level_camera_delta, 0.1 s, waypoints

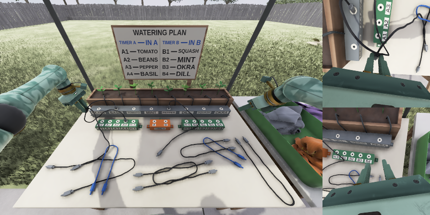R 426 377 402, -15 87 48, 94 -2 34, 34. L -440 430 448, 18 98 -2, -13 0 -99, 14. Base. Head 0 43. Camera 574, 0 68 73, 100 0 0

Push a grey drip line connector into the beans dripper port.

R500500500 L504490510501466477486 B500500500 E498500
